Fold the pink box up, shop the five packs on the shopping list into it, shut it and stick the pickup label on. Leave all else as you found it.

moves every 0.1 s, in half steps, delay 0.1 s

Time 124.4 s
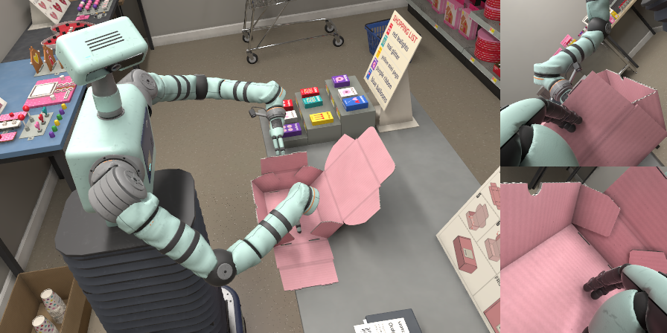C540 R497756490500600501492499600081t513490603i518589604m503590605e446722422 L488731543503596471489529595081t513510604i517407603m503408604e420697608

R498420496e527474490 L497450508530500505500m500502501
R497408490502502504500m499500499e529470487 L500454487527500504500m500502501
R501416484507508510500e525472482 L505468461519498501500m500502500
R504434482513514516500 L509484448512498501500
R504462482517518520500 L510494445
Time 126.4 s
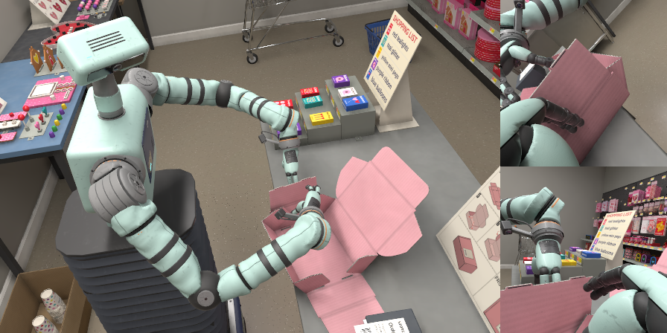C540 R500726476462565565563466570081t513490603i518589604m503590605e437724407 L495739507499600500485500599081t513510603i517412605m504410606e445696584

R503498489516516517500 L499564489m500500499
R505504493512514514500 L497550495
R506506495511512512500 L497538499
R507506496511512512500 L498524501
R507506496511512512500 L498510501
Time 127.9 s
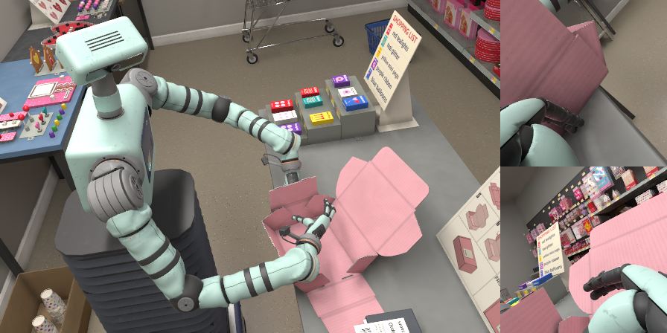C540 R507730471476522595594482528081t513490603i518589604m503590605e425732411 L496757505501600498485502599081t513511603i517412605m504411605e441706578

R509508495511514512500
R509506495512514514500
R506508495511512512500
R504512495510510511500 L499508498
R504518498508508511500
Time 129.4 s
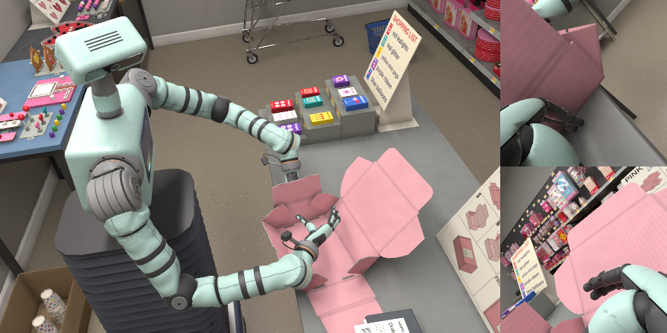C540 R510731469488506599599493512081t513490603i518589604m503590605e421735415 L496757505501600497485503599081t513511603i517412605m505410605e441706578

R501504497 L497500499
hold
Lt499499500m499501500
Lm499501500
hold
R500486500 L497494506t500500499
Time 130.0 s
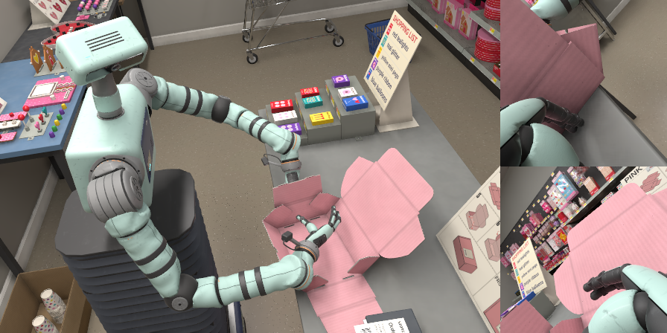C540 R511731469488506599599493512081t513490603i518589604m503590605e421734414 L496757505501600497485503599081t512511603i517412605m504410605e441706578

R500468500 L495486516t500501499
R501456493495500498500 L493476522t501501500m499500500
R503456485487498498500 L490470523t501500501
R508466476478496498500 L489466526t501499501
R515480467470496498500 L490462528
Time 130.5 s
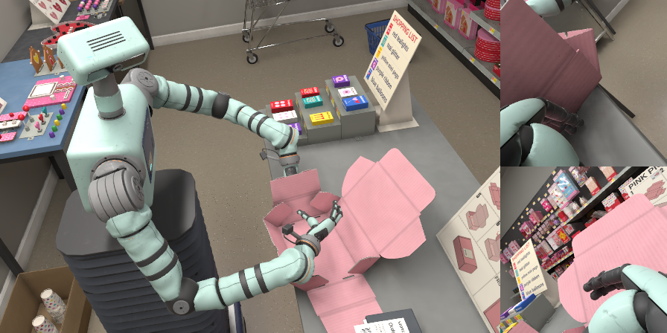C540 R512724467488511599599493513081t513490603i518589604m503590605e422732409 L495753509501600498485502599081t512511603i517412605m503411605e440704583

R516488462468494499500 L491458530
R516488462467494497500 L490456532m501499500
R517490464467494497500 L490452532
R517490464465494498500 L490450532
R517494464465496498500 L489450531
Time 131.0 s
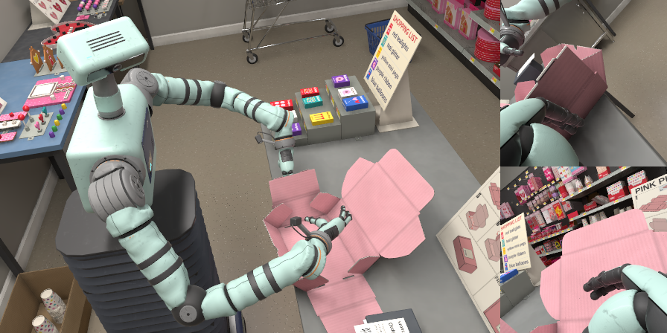C540 R517722457483540590598496520081t513490603i518589604m503590605e431722396 L492742518501600498485502599081t513511603i517412605m503410605e438698592

R516498462467496497500 L490448528501498502500
R515500465466494495500 L493448526501496502500
R515502465464494496500e527468488 L495448521501496502500
R517502464465496498500 L499448512501492502500
R517504464467496497500 L504448503504488503500
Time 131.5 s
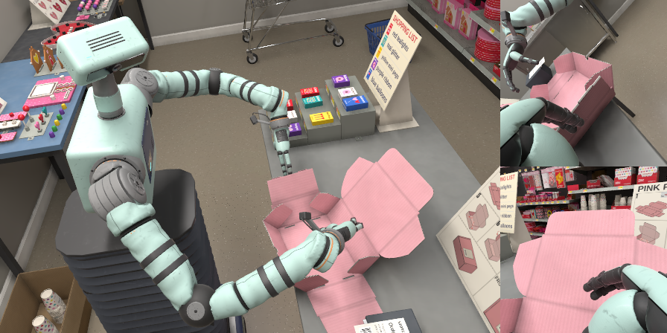C540 R522723446481567572597501526081t513490603i518589604m503590605e439712389 L490728525501600499482502598081t513511603i517412605m503410605e436689599

R515504465467494497500 L504452495504488503500
R515504465465494498500 L505458493503488501500
R515504465464494496500 L505466493503490501500
R516504467466496495500 L503470494501490502500
R516504467467496497500 L503480496
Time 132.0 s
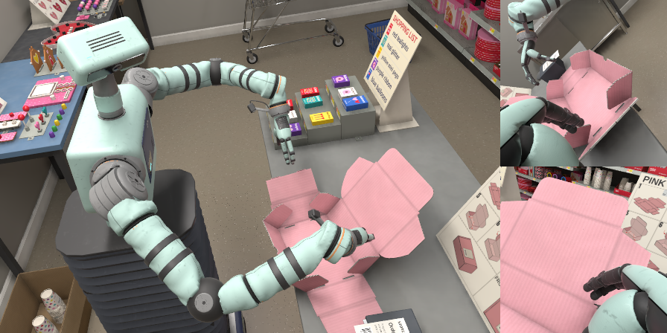C540 R527726435480587545595507529081t513490603i518589604m503590605e445703387 L492716524499600502472498596081t513511603i517412605m503410605e440681600

R515504467465494498500 L499490498500498500500
R512524471470496498500
R508552477476496497500
R505572488486498499500 L498498501
R499580498
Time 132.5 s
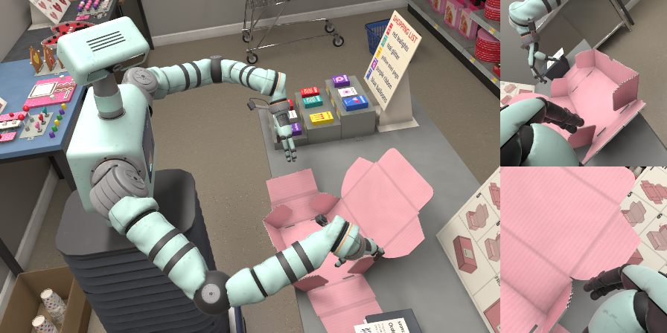C540 R531733426480596518594513531081t513490603i518589604m503590605e449700388 L493714523498600502469498595081t513511603i517412605m503410605e440679599

R496570502
R495550503499500498500
R494528501
R496508502
hold
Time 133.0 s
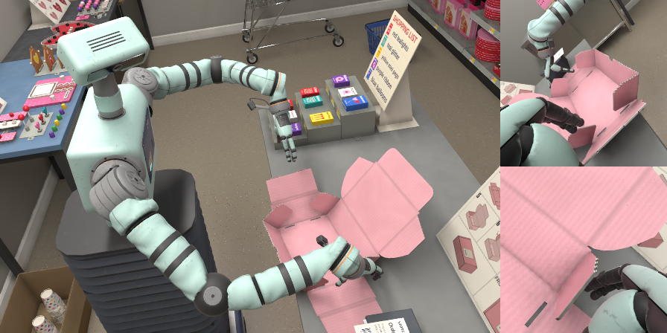C540 R531750426480597516594514531081t513490603i518589604m503590605e447706391 L493714523498600502469498595081t513511603i517412605m503410605e440679599

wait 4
L496498502
hold
hold
L502496478
L510498454
L516498433
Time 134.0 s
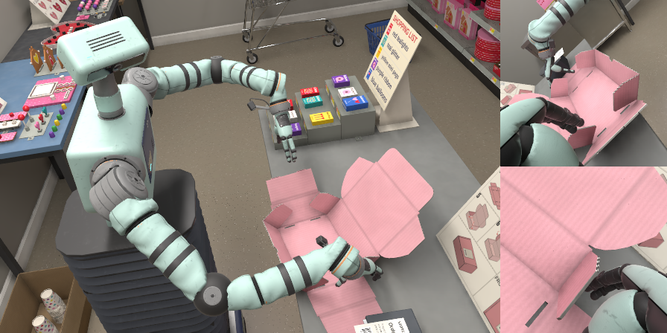C540 R531750426481597516594514530081t513490603i518589604m503590605e447706391 L493714523498600502469498595081t513511603i517412605m503410605e441679598

R499496498 L521498416499498498500
L523498406
L521498403
R496496502 L518500402498500496500
L514504402
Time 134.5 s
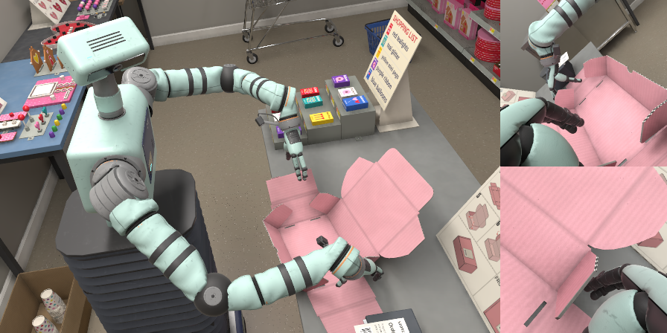C540 R531750426481597516594514530081t513490603i518589604m503590605e447706391 L499715499498600502468498595081t513511603i517412605m503410605e453680580

L499516403
L483528407
L474536412
L470544417
L472562438
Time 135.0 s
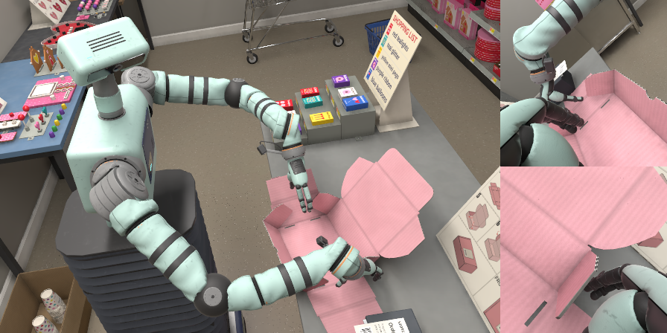C540 R531750426481597516594514530081t513490603i518589604m503590605e447706391 L500720475499600501468498595081t513511603i517412605m503410605e459682559

L475580461
L479590482
R497498504 L483590493
R495506503503500501500 L486574499
R493514504507500501500 L486560499
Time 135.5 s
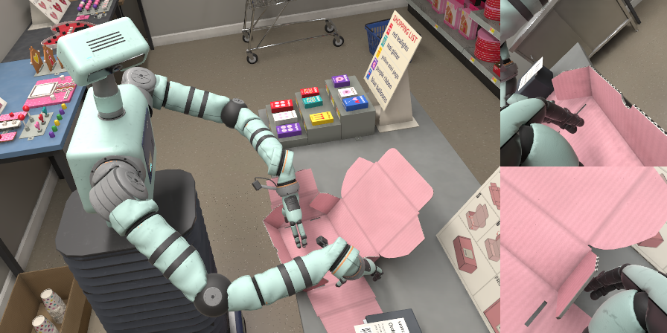C540 R531750426481597516594514530081t513490603i518589604m503590605e447706391 L493743462499600501468499595081t513511603i517412605m503410605e455694549

R491516505508500503500 L486546499
R489516506508500503500 L487534498
R485508510 L489518501
R480500513 L491502500
R481498512 L491496500
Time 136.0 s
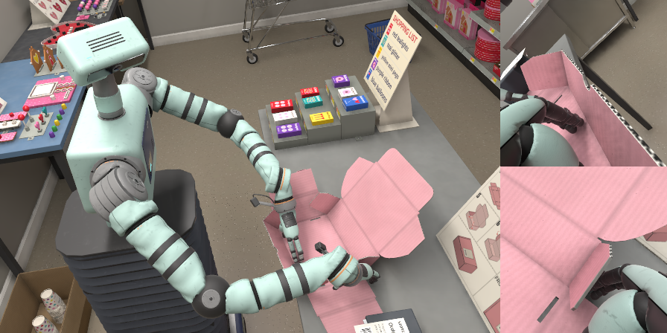C540 R529754427479595522594513531081t513490603i518589604m503590605e445708392 L491755461499600501468499595081t513511603i517412605m503410605e451701548

R487498509 L492496502
R492498511 L496496509
R494498514 L497496515500502500500
R492498520500502500500 L496498522
R490498523500504500500 L496498527500504500500
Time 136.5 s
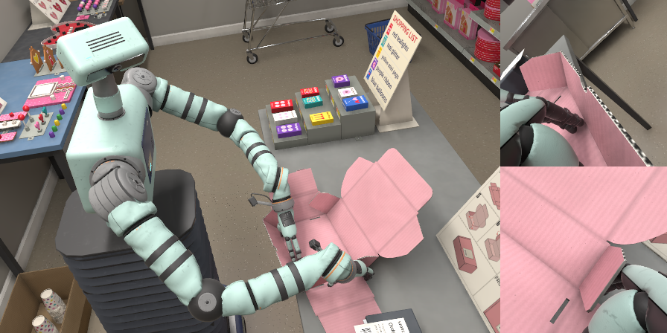C540 R526754430480595522594513531081t513490603i518589604m503590605e443710391 L489755463500600501469499595081t513511603i517412605m503410605e451701549

R489498526501504502500 L495496530500506500500
R485498528501506502500m501499501 L494496535500506500500
R481498528498508501500 L492496540500508500500
R476498531498510501500m501498501 L491498543500512500500
R472498533501512502500e486518507 L488498547500512500500
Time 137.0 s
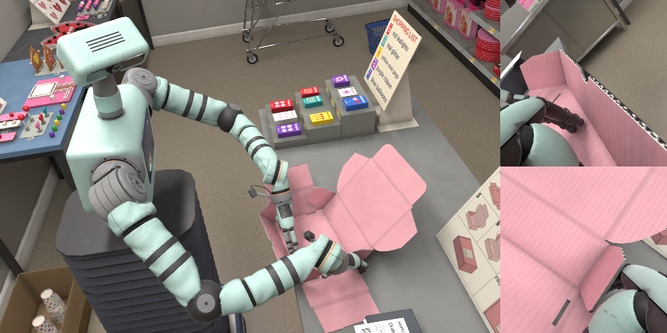C540 R523754437481595523596513526081t513490603i518589604m504591605e441712391 L488755471500600501474499597081t513511603i517412605m503410605e450702558

R470498534501512502500 L487498548500512500500
R472498537500510500500m500497501 L486496546500510500500
R475498538500506500500 L485498544501508502500
R477498537501504502500 L484498542
R479498538i499498500m499498500 L482496539500504500500
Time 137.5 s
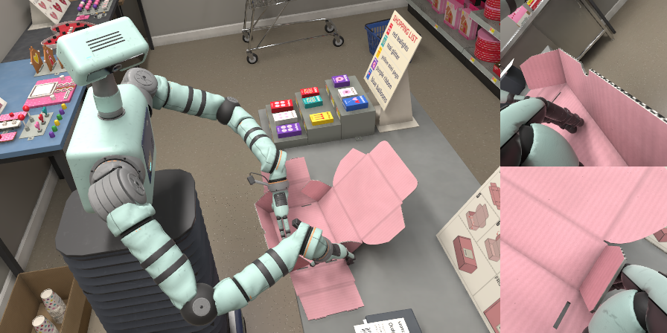C540 R516754446484595525598513516081t513490603i518589604m504590606e437716393 L485755484500600501484499599081t513511603i517412605m503410605e447702569

R479498538i499497501 L481498537
R478498536500500500500i500496501 L481498537
R478498532i500495502 L482496534
R480498531m499500500 L482498530
R483498527501502502500i501496501m500501500 L483498527
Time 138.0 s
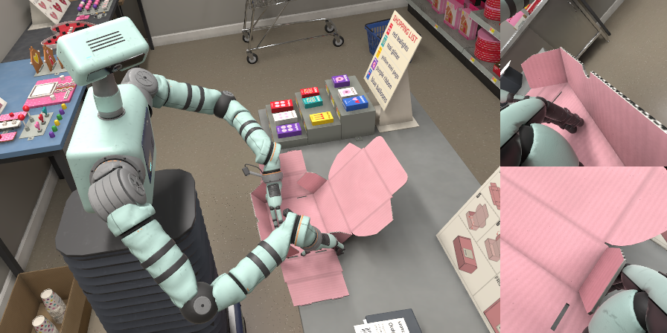C540 R511754455484595525598513515081t513490603i517585605m503588605e436719396 L480755493501600501485499599081t513511603i517412605m503410605e443702579

R484498525 L484496525499502503500
R484498522 L486498521
R487498518 L489498517500500500500
R492498511i500498500
Ri500501500 L496498502
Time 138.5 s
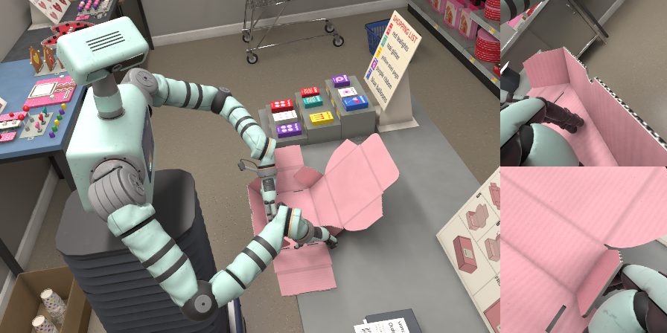C540 R507754461484595526598513514081t513490603i518581606m503590605e436721398 L477755500500600500486500599081t513511603i517412605m503410605e440701586

Ri500507499m501500500 L498498501
R497498499i500508498
hold
Ri500503499
R498498501m500499500
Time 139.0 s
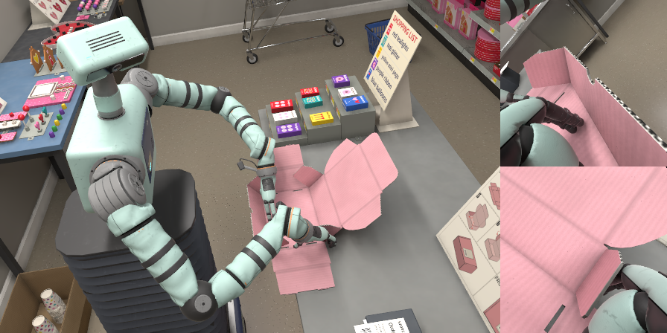C540 R507754462483595526598513514081t513490603i518588604m504590605e436721398 L476755500500600500486499599081t513511603i517412605m503410605e440701586

R501496497 L503496501
R510488485 L522496502500504500500
R519478472502500499500 L543496504500508500500
R519470467511500499500 L562494506500510500500
R515466469521502500500 L574494508500512500500
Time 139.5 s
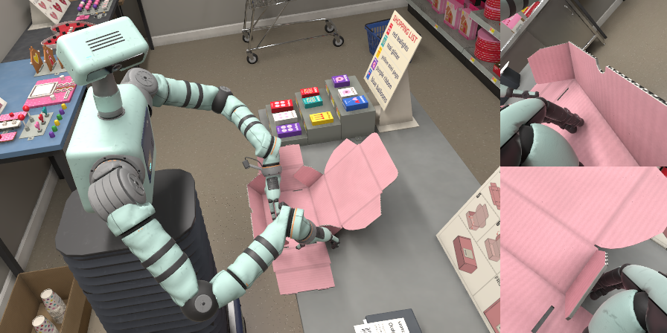C540 R509752458483595526598513514081t513490603i518590604m504589605e437719397 L482755501500600500489500599081t513511603i517412605m503410605e442700584

R511464474530502500500 L577494509500512500500
R508464477534502500500m500501500 L573494506501510497500
R506466481534502500500 L560498507501506497500
R506466481534504500500 L548500506
R506466481536504499500 L539500505
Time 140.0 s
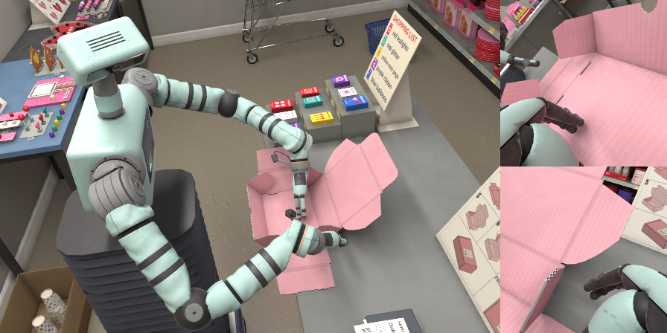C540 R513744452483586548598510515081t513490603i518590604m504590605e433717390 L500755502500600500498500600081t513511603i517412605m503410605e449697572

R505468484536502499500e486512503 L531500504
R503472492535502502500 L525498505
R500476500535504502500 L519498506
R497482508536504499500 L515496503
R494486514536504499500
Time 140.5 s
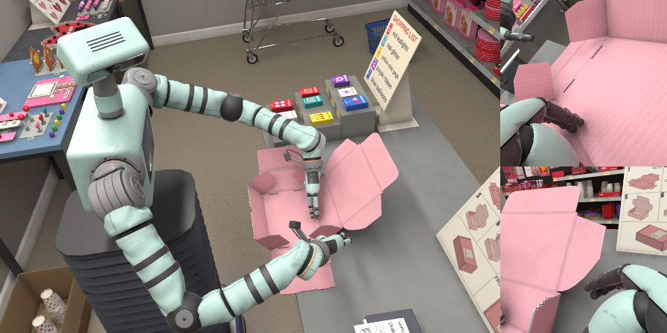C540 R515735449485563577599506515081t513490603i518590604m504590605e429720390 L511755504500600501499499600081t513511603i517412605m504410605e452696564

R494486519534504500500 L484496499500496500500
R494486519534502500500 L461494498500490500500
R494486519536502499500 L447492498499488498500
R494486519534504500500 L443492499500488500500
R493486517534504500500 L448498496498488501500
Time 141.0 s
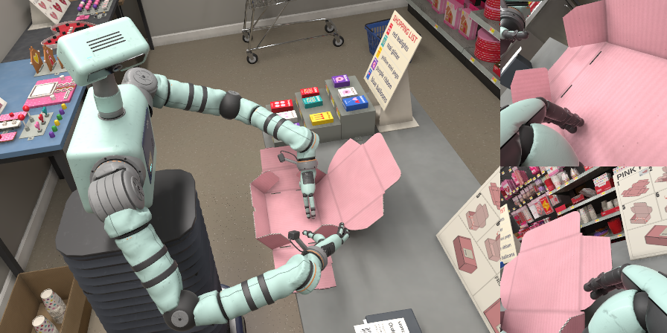C540 R514731454487537592599502514081t513490603i518590604m504590605e425726397 L507755503500600501494499600081t513511603i517412605m503410605e450697571

R494490519534502500500 L457506496498490501500
R495498530528502501500 L476514497
R494506539521502500500 L492516502
R494510539 L496514502
R495514534
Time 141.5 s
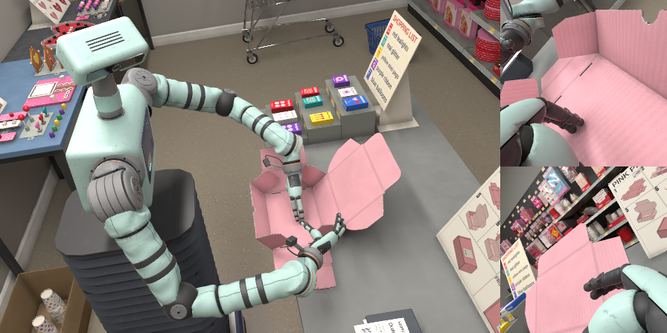C540 R513729461489507599599498511081t513490603i518590604m504590605e422732407 L497756502501600499486501599081t513511603i517412605m503410605e446699577

R499508519500500500500 Lm501501501
hold
R500498500 L498510501
Lm501501502
hold
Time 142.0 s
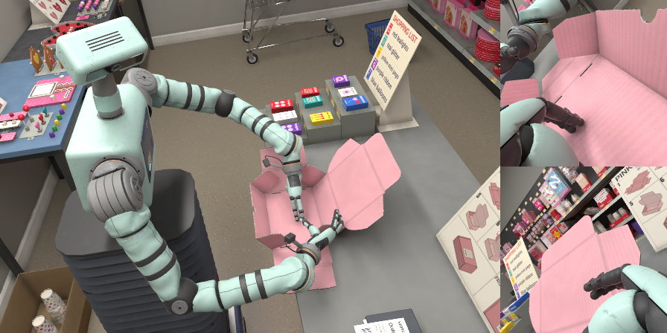C540 R512731466489506599599498511081t513490603i518590604m504590605e421733411 L497756502501600498486502599081t513511603i517412605m503410604e446700577

hold
R499498498
Lt500499500m501501502
hold
R500498500
hold
Lt500500501
R497504499501502502500
R493516499501502506500
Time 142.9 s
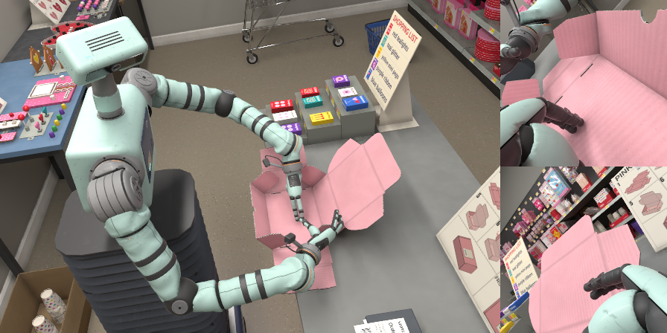C540 R512732466490506599599498511081t513490603i518590604m504590605e421733411 L497756502501600498485503599081t513510603i517412605m503410605e446700577

R486520499500502509500
R479516500499502507500
R477508499500502504500 Lm501501501
R474500498500502504500
R471496497500500504500
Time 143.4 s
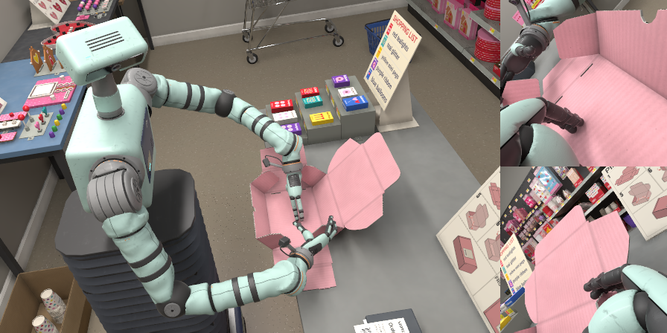C540 R507736466492505600600504508081t513490603i518590604m504590605e416735410 L497756502501600498485503599081t513511603i517412605m503410605e446700577

R469498496500500504500m499499500e473504496 Lt499500500
R471500497500500504500e474504498
R472500499
R471502497500498504500m498499500
R471504497501498506500
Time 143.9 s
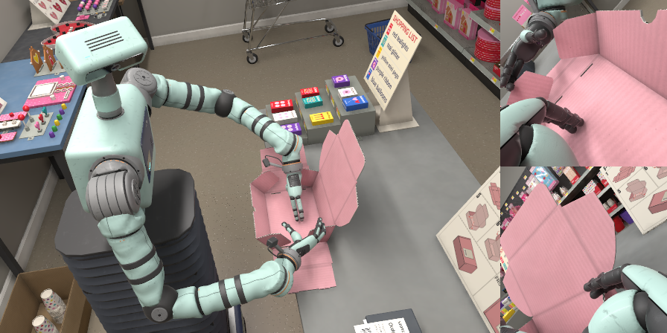C540 R500736465492505600599508508081t513490603i518590604m505590605e409736408 L497756502501600498485502599081t512511603i517412605m503410605e446700577

R471506497500500504500m497499500 Lt500499500
R474508498499500503500m497499501
R481508499500500500500
R489506501502500495500
R497504508501506493500
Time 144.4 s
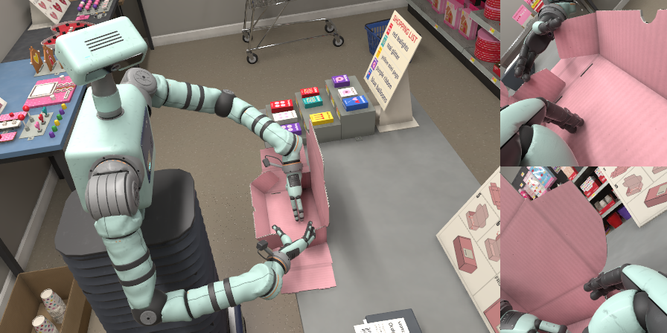C540 R493738465492505600599509508081t513490603i518590604m503590606e402736407 L497756502501600498485502599081t512511603i517412605m503410605e446700577

R499504514500512496500
R498504522501514497500
R498504526501516497500t496499500 Lm502502502
R501506527499518494500e480508526
R502508529500518491500t493498499m499500499e485506519 Lt501500500
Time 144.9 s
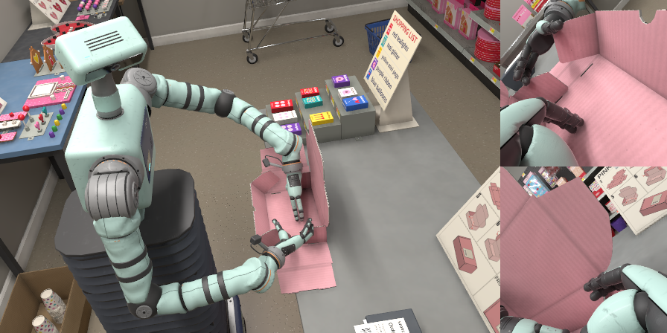C540 R493738470504505600600505496081t517491604i518590604m503589606e397738413 L497756502501600498485502599081t512510603i517412605m503410605e446700577

R502510526499516489500t492498498m499501499e489504522
R505512522499512489500t491498498e492504527 Lm502502501
R507512517499508489500t489498498e497504524
R506510511500506491500t493497498m498502500e500504518
R503508505501504493500t493497498e500502509
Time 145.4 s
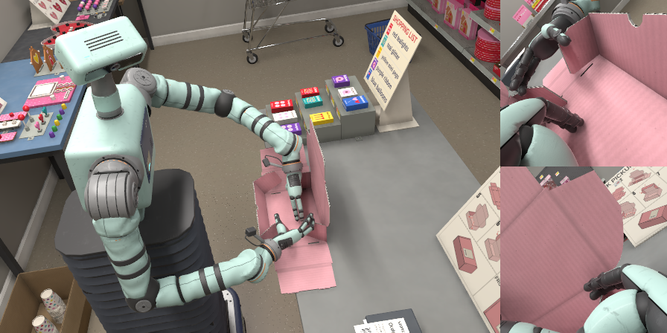C540 R495740476516506599599495484081t515490603i518590604m504589605e395739418 L497756502501600498485503599081t513510603i517412605m504409605e446700577

R501506502t491497498 Lm501503501
R501506497501500497500t490498498e501500497 Lt499500500
Rt492498498
R500506496500500500500t489498498m497501499
R500504496t491497498m496501499 Lm502504502
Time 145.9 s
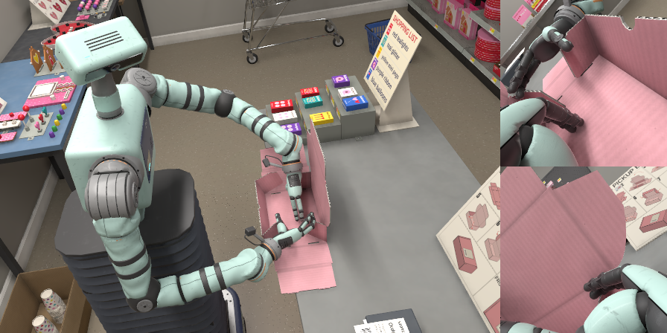C540 R495740477518505598598492482081t514490603i518590604m505590605e395739418 L497756502501600498485502599081t513511603i517412605m503409605e446700577

Rt494497498
Rm496501500
Rt495497498
Rm496501500 Lt500500499
Rt495497498 Lt501499500
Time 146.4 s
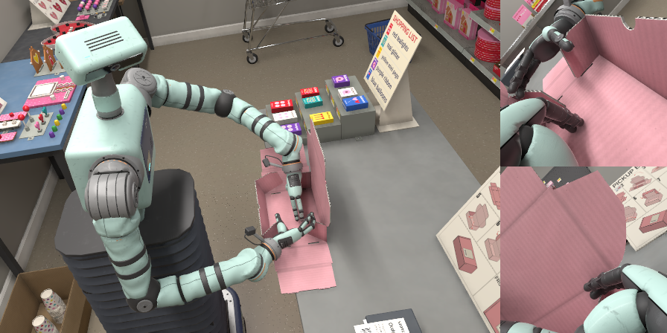C540 R495740477518505598598492482081t514489603i518590604m504590605e395739418 L497756502501600498485502599081t512511603i517412605m503410605e446700577

Rm495500500
Lt500499501m501504502
Rt496497498 Lt500500501m501505502
Rt495498499
hold
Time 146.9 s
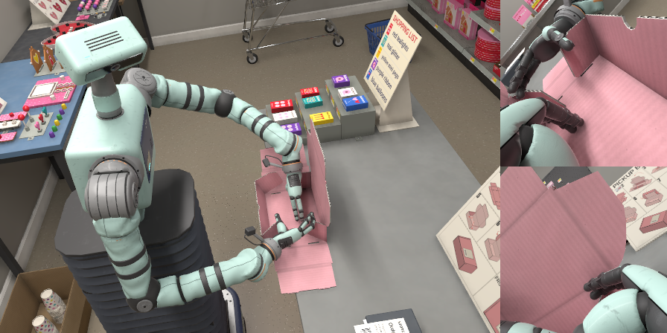C540 R495740477518505598598492482081t515489602i518590604m504590605e395739418 L497756502501600498485503599081t513510603i517412605m503410605e446700577

hold
L495490503t500495501i501505500m501507500
L491464505508504503500t500490501i501511501m500511500
L494430510505504502500t500488501i500512500m500510499
L492412515i500505500m499510500
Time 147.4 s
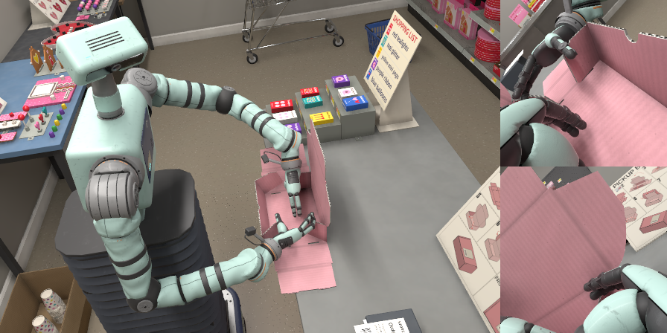C540 R496740477518505598598492482081t515489602i518590604m504589605e395739418 L496751503500600500487500599073t513505604i518420606m504419605e446698579

L477414517500502500500t500492500i500504500m500505500
Rm495501499 L456426519i500503500m500505500
L428454518501504502500t500500499i500500499m500501500
L405480514499504503500t500494500i500510499m500506499
Rm495502500 L397492514499504503500t500499500i500501500m500501500
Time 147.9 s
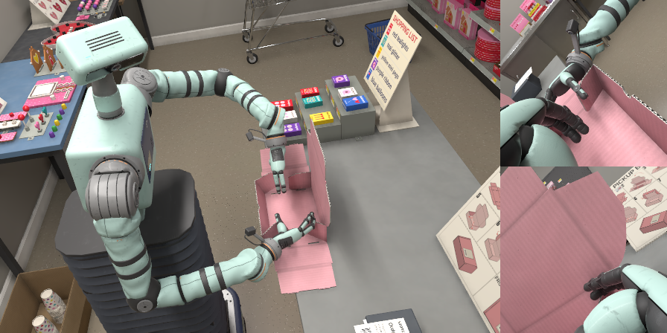C540 R495740477518505598598492482081t515489602i518590604m503589605e395739418 L483733508501600501489500599057t513495605i518426605m503427605e445687590

L397496514499504503500t500492500i500506501m500503500
L413510510t500502499i500496500m500498500
L436528507499502503500
L466542504i500497500
L493546499
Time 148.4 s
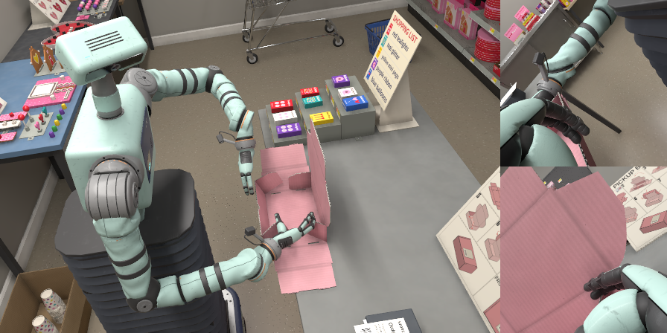C540 R495740477518505598598492482081t515489602i518590604m503590605e395739418 L461737511500600499490501600053t513493604i518428605m503428605e435689601

L512534498
R500506496 L523516501
L525506500
R500506496502500499500m495500499e502500495 L525500500
R500506496501500497500e504498491 L523498501
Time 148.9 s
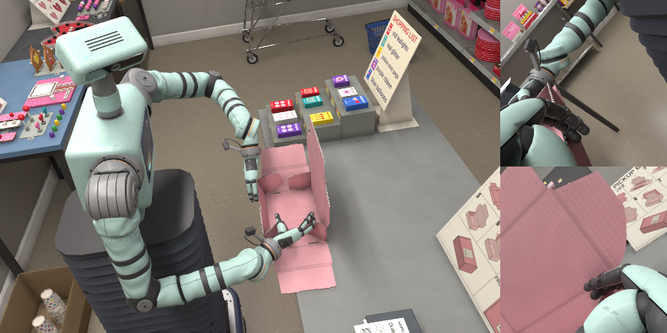C540 R495740477518505598598491482081t513489602i518590604m503590605e395739419 L465744511499600499491501600054t513494604i518428605m504427605e434693600

Re503498492 L521498500m499500501
R498506496t499497498 L512498498502500499500
Rt496498498m496501500e503498492 L501498497
Rt498499499 L486496499
Rt502501502 L473488501
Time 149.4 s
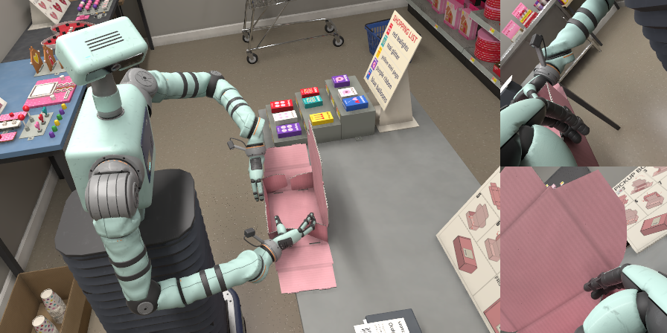C540 R495741477518505598598489482081t511487601i518590604m503591605e395739416 L469744512500600500491500600054t513494604i518428605m503427606e435692599

R500504500501500502500t506502502 L474470511
Rt501503502 L482450525
Rt497502500m496499500 L492434540
L501428554
L515438567
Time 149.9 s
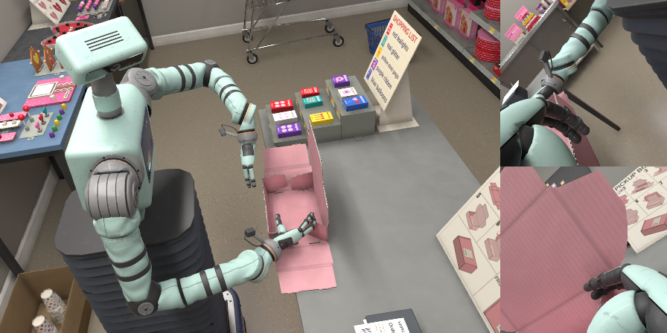C540 R495741477518506598598489483081t515491604i518590604m503590605e396739415 L464732518501600500491500600054t513494604i518428605m503427606e432685605

Rt496499499 L526452579
Rt496498499m497499500 L534460586
L537464587498500501500
Rm497499501 L545474585491500500500
L554486580484500499500
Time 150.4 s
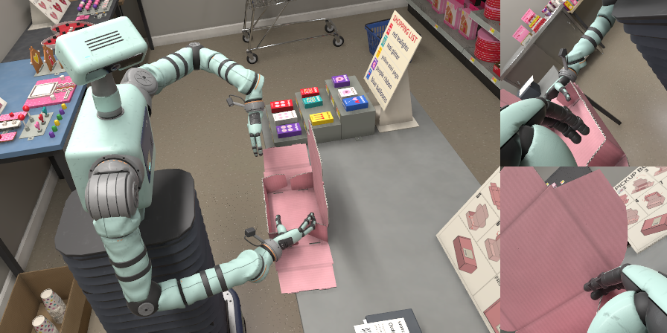C540 R496741477518506598598489483081t513491603i518590604m503590605e396739415 L470721539500600499491501600054t513494604i518428605m503427606e422672615

L561496577477500499500
Rt498500499 L560508570470500498500
L545526555469500496500
Rt497501500 L527542538471500497500
Rt499501500 L510554524474500498500e492568484
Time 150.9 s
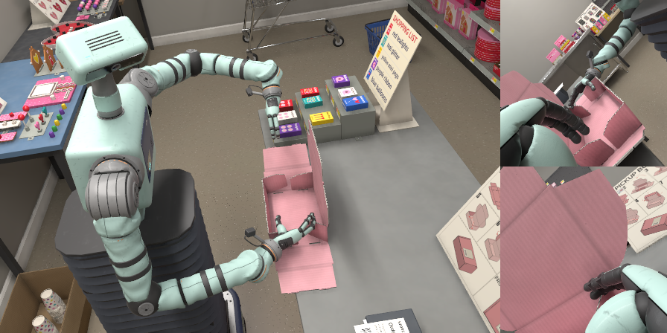C540 R496741477518506598598489483081t512491603i518590604m504590606e396739415 L485721558502597475492525596054t513494604i518428605m503427606e418678616

L501556515474500498500e487578480
Rt499502500m497498500 L497550508478500498500e488572477
Rt497502499 L498538505486498499500e491554478
Rt497502499 L499520503493498499500e495530487
Rm496499499
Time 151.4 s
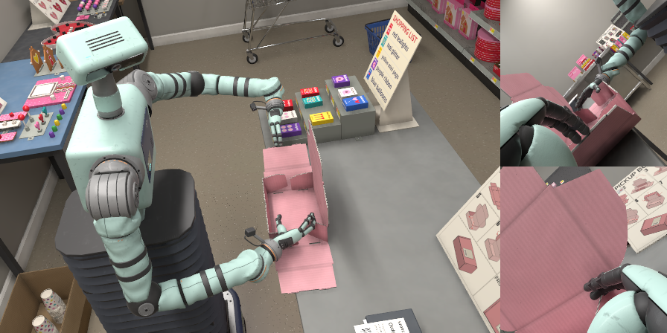C540 R496741477518506598598489483081t513495603i518590604m504589606e396739415 L487735563504588453492547588054t513494604i518428605m503427606e415696611

Rt498500500
Rt497500500 L498498496
hold
Li500499500
Rt497498499
